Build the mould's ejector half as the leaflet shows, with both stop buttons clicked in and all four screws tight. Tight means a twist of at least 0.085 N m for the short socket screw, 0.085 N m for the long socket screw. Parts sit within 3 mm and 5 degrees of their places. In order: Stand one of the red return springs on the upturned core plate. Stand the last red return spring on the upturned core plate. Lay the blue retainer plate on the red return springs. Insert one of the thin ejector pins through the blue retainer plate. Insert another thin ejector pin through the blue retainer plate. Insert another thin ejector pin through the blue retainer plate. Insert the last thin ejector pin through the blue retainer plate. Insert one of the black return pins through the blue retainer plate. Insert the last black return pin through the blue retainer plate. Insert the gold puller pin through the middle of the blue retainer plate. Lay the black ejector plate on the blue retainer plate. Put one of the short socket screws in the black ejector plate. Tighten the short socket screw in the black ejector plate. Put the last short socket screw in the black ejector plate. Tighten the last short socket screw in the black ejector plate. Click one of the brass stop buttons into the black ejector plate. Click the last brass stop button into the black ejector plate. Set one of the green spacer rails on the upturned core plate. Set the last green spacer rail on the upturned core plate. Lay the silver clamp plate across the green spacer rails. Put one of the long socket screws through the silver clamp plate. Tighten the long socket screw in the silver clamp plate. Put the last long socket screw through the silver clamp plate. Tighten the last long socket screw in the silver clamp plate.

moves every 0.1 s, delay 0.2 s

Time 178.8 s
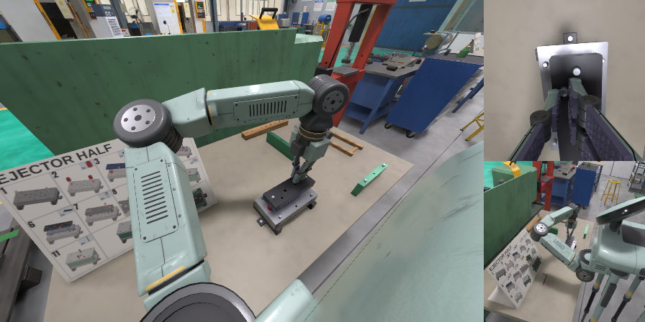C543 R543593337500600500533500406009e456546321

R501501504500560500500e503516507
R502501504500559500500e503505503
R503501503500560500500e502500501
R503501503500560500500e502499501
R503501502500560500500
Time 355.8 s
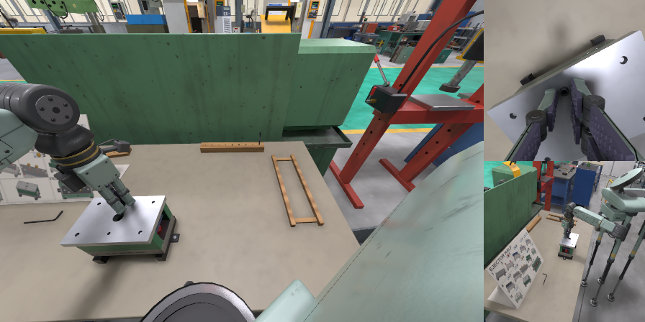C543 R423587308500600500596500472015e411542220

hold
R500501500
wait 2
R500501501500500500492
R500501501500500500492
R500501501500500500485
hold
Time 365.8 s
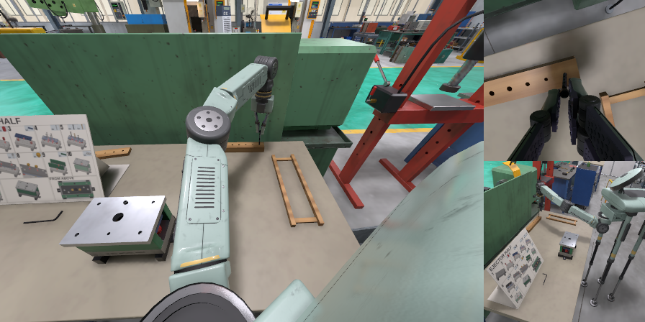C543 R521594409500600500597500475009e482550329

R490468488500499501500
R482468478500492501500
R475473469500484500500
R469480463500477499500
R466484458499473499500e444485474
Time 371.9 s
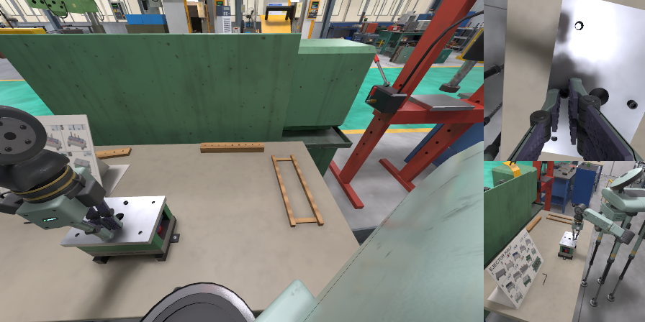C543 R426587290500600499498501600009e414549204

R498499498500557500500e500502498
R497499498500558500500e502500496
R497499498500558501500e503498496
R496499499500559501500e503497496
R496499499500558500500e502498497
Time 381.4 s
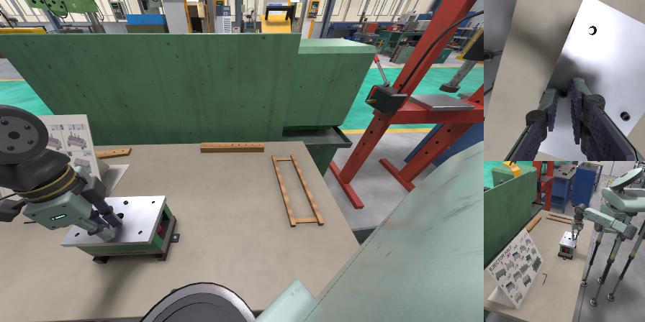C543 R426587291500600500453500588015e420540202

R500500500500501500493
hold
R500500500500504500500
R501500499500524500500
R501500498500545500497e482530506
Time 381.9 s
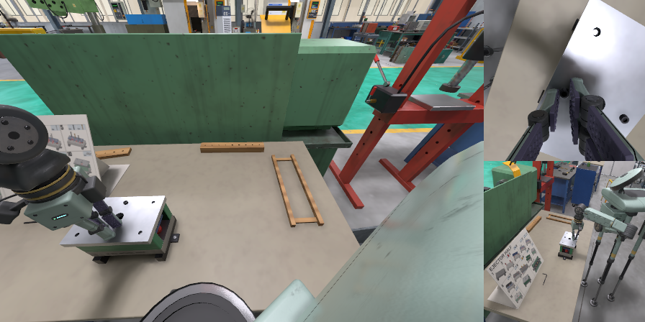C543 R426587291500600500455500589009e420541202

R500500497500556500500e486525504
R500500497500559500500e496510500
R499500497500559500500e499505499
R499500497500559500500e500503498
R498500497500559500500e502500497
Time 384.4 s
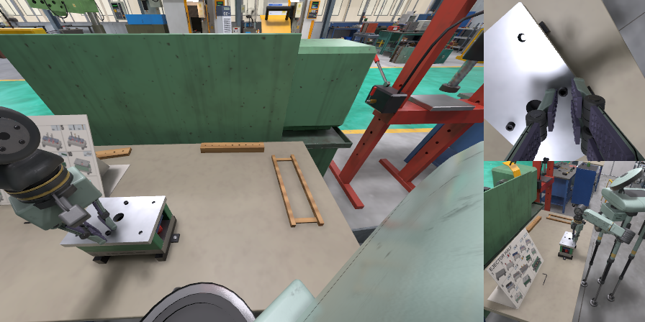C543 R423587291500600500453500412015e416546203

R500500497501442500500e506496494
R500500497500442500500e503500496
R501500497500441500500e500503497
R502499497500441500500e502499497
R503500498500441500500e502498498
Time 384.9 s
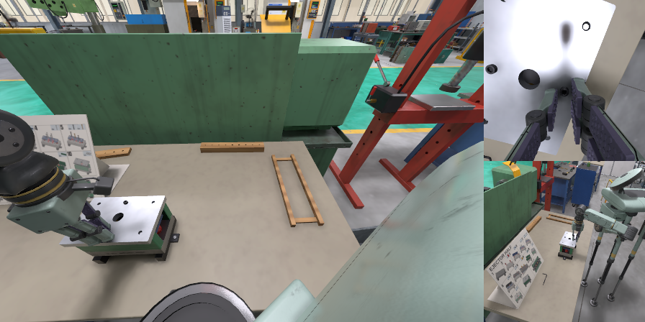C543 R423587289500600500553500415015e419543200

R503500498500441500500e501501498
R503500499500440500500e500501500
R503500500500441500500e499501501
R503500501500442500500e499500502
R503500501500441500500e500498502
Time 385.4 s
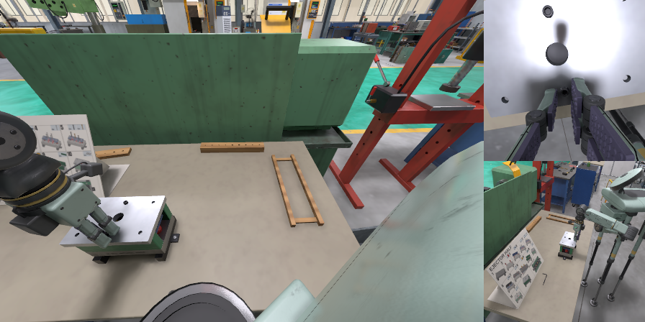C543 R425587288500600500600500505015e420543200

R503500501500441500500e500498502
R502500502500442500500e498501503
R502500503500442500500e496503504
R501500503500441500500e496503504
R501500503500442500500e500497501
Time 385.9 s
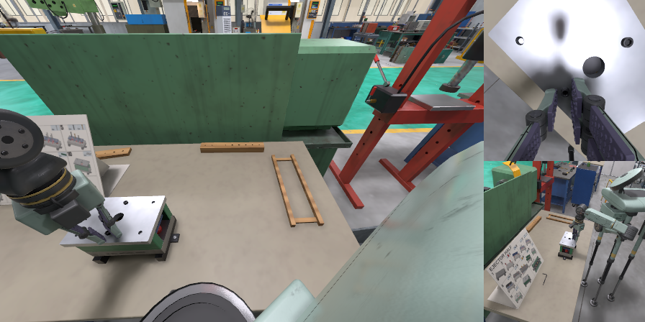C543 R426587289500600500544500590015e419543201

R500500503500440500500e500497502
R499500503500445500500e496503504
R499500502500464499500e494508503
R500500501500486500500
hold
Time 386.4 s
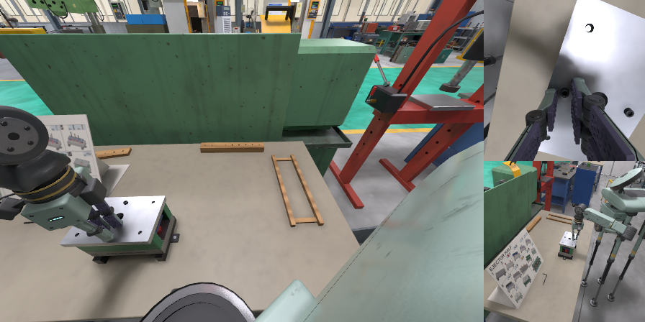C543 R426587291500600500455500589015e418544202

R500500500
R499500500500501500492
hold
R500500500500504500500
R501500499500524500500
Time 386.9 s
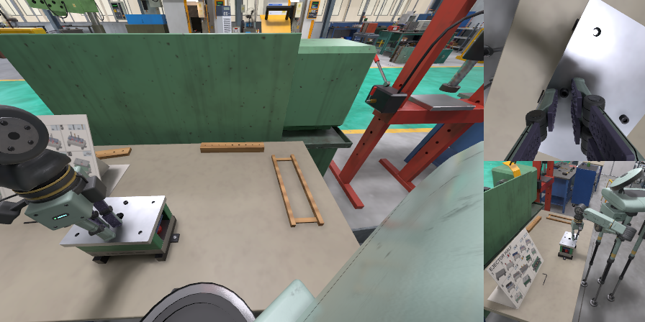C543 R426587291500600500453500588011e418544203

R501500498500545500500e490519503
R501500497500556499500e492517501
R500500496500559500497e498507498
R500500496500559500500e502500496
R499500496500558500500e504497496
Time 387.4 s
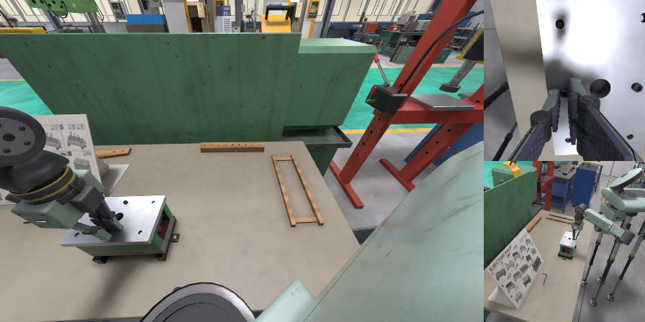C543 R426587290500600500525500597008e415550203

R498500497499559500500e502499497
R498500497499560500500e501500498
R497500497500560500500e502500497
R497500498500558500500e502499497
R497500498499559500500e501498499
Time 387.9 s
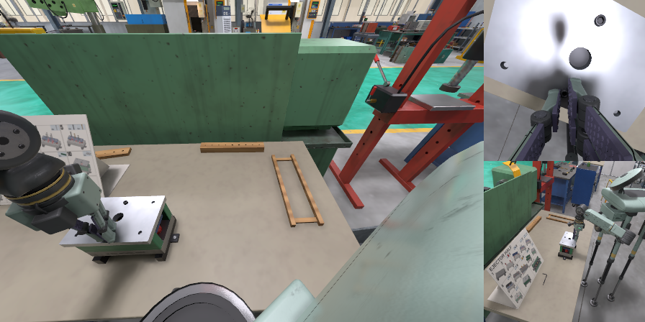C543 R425587289500600501597500525008e416550201

R496500499499559500500e502496500
R496500500499558500500e499500501
R496500500500559500500e498503502
R497500501500558500500e499500502
R497500502500559501500e498501504
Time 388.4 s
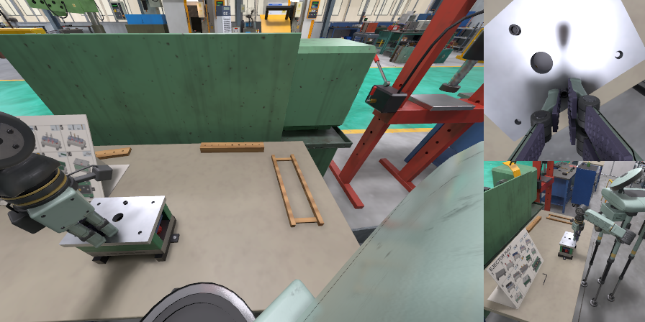C543 R424587289500600501569500428008e415550202

R498500502500559501500e499499503
R498500502500560501500e500497503
R499500502499559501500e501494502
R499500502499554501500e497501504
R499500502500536500500
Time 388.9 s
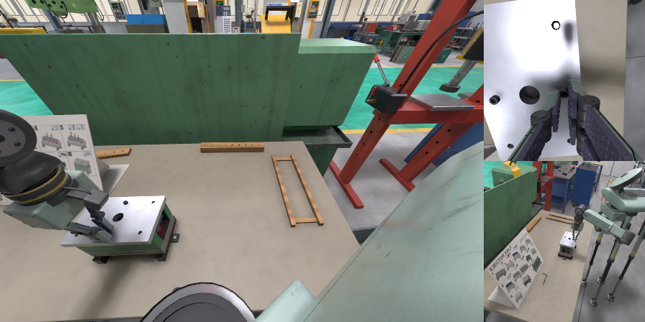C543 R423587290500600500472500404008e415549203

R499500501500514500507
hold
R498500500500495501500
R499501499500476500500
R499500497500455500500e517475489
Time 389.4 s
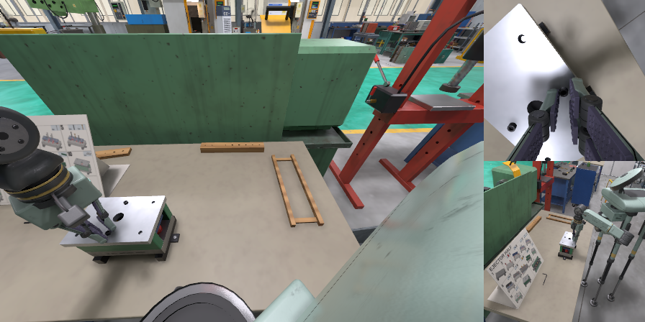C543 R423587291500600500445500417015e414551204

R500500496500443500500e518475489
R500500496500441500500e510488493
R501500497500441500500e504497495
R501500497500441500500e502500496
R502500498500440500500e500503498
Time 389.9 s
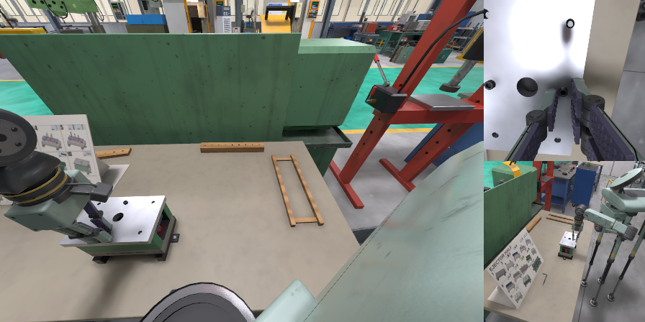C543 R423587289500600500534500406015e420543200

R502500498500441500500e501501498
R502500499500442500500e501499498
R503499499500441500500e501499499
R503500500500440500500e500500500
R503500500500441500500e499501501
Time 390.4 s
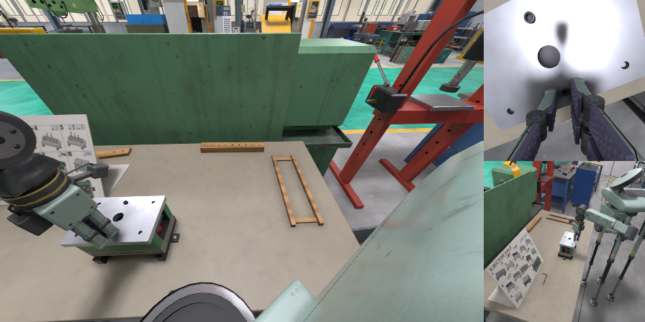C543 R424587288500600500599500484015e420543200

R503500501500441500500e498502502
R503500501500440500500e497503503
R503500502500440500500e499499503
R502500503500442500500e499498503
R501500503500442500500e498500504
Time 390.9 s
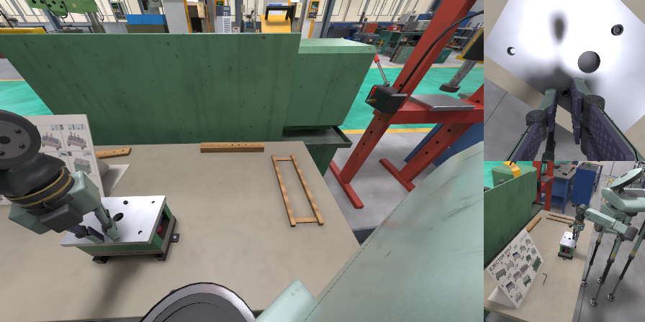C543 R426587289500600500561500579015e419543200

R500500503500441500500e496503504
R500500503500442500500e500497503
R500500503500445500500e500498502
R500500502500465500500
R499500501500486500500
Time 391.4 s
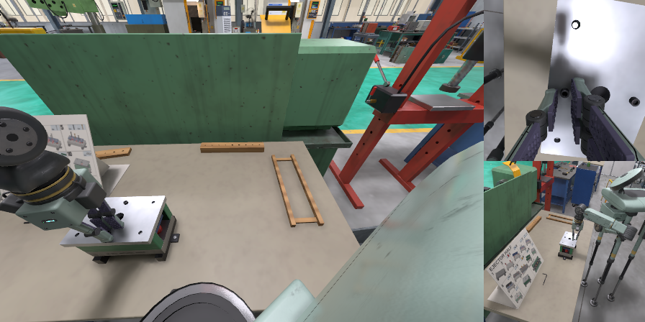C543 R426587290500600500464500593015e419542202

hold
hold
R500500500500501500493
R501500500500505500500
R501500499500524500500e489518503
R501500497500544500500
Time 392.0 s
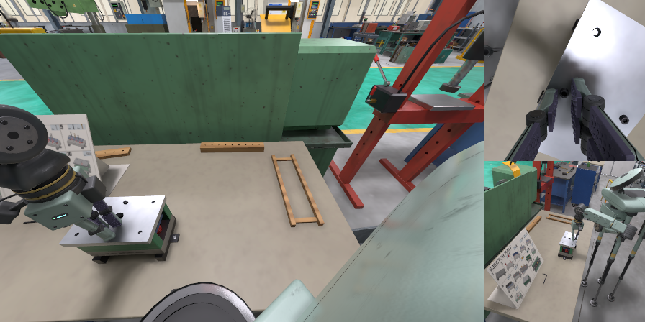C543 R426587291500600500454500589013e419542202

R500501497500556500497e489521503
R500501497500559500500e499505498
R499501497500559500500e501501497
R499501497499560500500e500502497
R498501497499560500500e501501497
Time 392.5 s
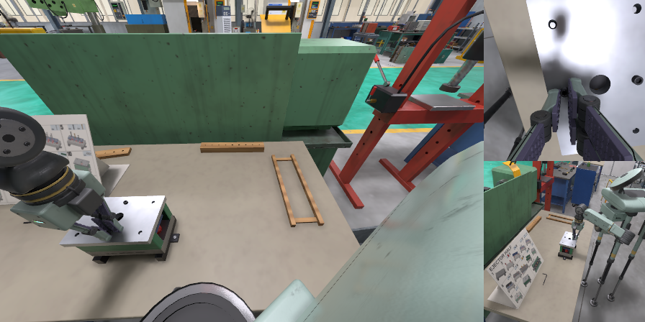C543 R426587290500600500534500594008e415549203

R498501497500560500500e503499496
R497501498500558500500e502499497
R497501498500559500500e502498498
R497501499499559500500e499502500
R497501499499559500500e499502501
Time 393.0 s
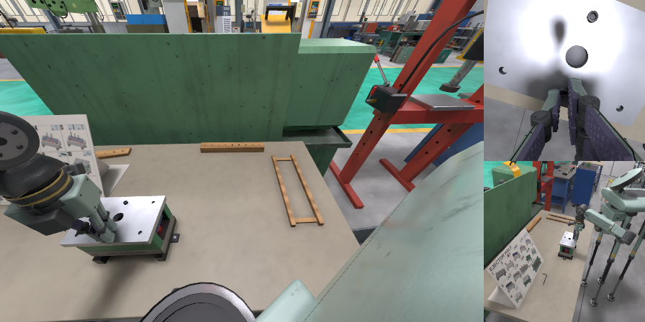C543 R425587289500600501599500515008e416550201

R497501500499560500500e500499500
R497501501500559500500e501498500
R497501501500559500500e498502502
R498501502500558500500e498502503
R499501502499560500500e500496502
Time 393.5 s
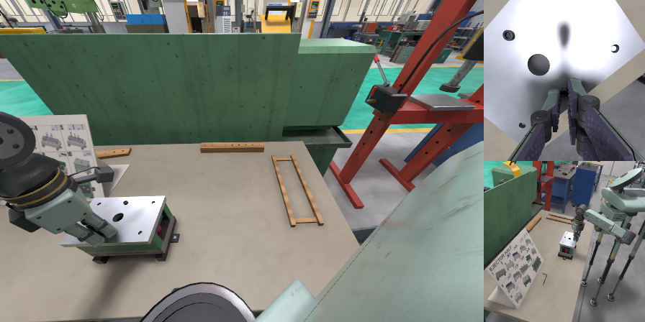C543 R423587289500600501562501422008e415550202

R499501502499559501500e500496502
R500501502500560501500e497502504
R500501502500555500500e499499503
R500501501500536500500
R500501500500514500507
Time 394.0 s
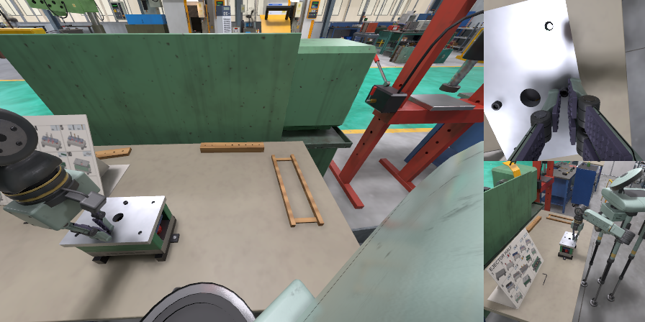C543 R423587290500600501462501408008e414550204

hold
R499501499499495500500
R499502499500476500500e510484495
R499500498500455500500
R500500497500443500500e513482492
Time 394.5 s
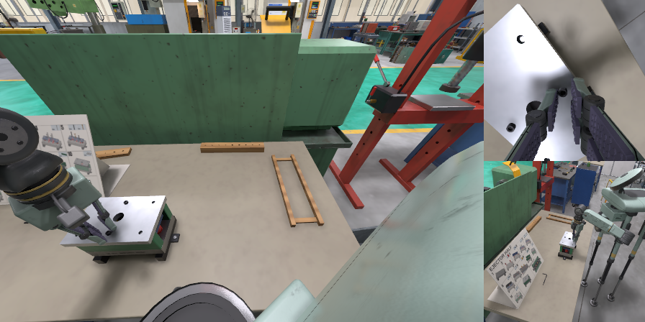C543 R423587291500600500447500415015e416547203

R500500497500440500500e504498496
R501500497500440500500e501502497
R501500497500442500500e504497496
R502500497500441500500e503498497
R502500498500441500500e500503498
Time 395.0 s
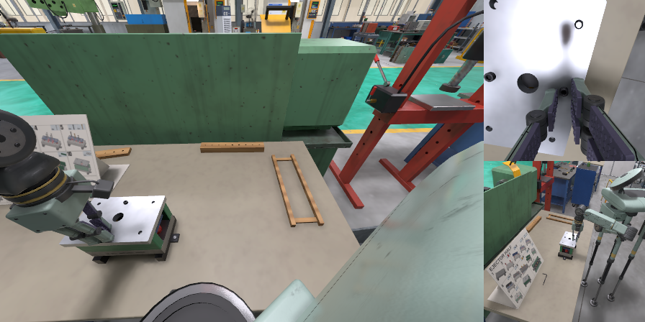C543 R423587289500600500544500410015e420543200

R502500499500442500500e500501499
R503500499500441500500e501499499
R504500499500440500500e501499500
R503500500500440500500e499501501
R503500501500440500500e499500502
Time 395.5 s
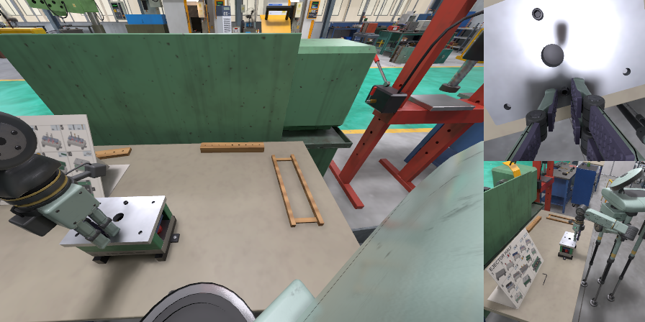C543 R424587288500600500600500493015e420543199

R503500502500441500500e498500503
R503500503500440500500e497501504
R502500503500441500500e497502504
R501500503500441500500e499499503
R500500503500441500500e499498503
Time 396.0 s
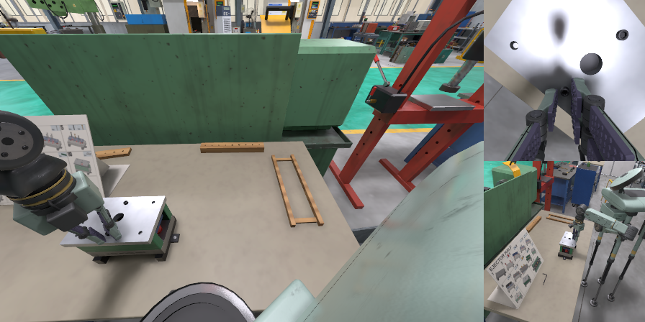C543 R426587289500600500554500584015e419543201

R500500503500441500500e497501503
R500500503500444500500e497502503
R499500502500465500500e498502502
R499500501500486500500
hold
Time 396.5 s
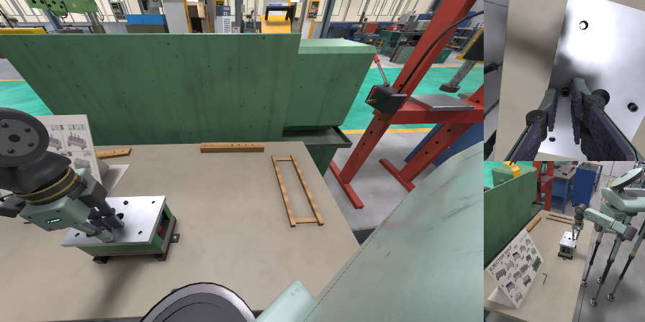C543 R426587290500600500458500591015e418543202

hold
R500500500500501500493
R501500500500505500500
R501500499500524500500
R501500497500544500500
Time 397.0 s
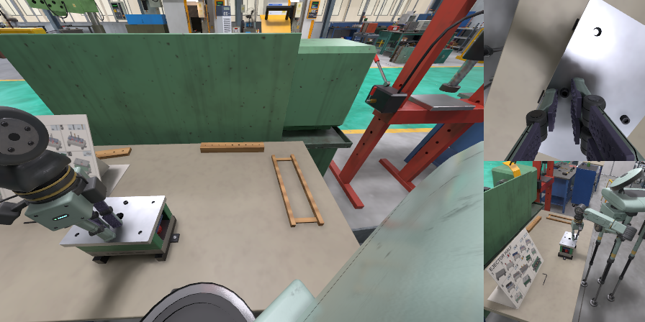C543 R426587291500600500455500589010e418543202

R500500496500556500497e491519502
R500500496500559500500e498507499
R499500496499559500500e503497496
R499500497499559500500e504495496
R498500497499558500500e501501497
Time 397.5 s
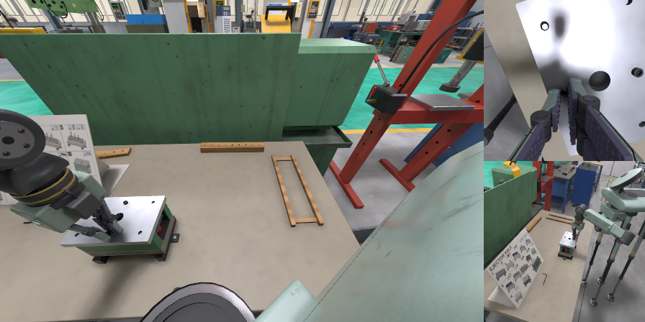C543 R426587289500600500545500589008e415550203

R497500497500560500500e500503498
R497500498500558500500e502499497
R497500498500559500500e502498498
R497500499500559500500e502498499
R497500500499559500500e498502501
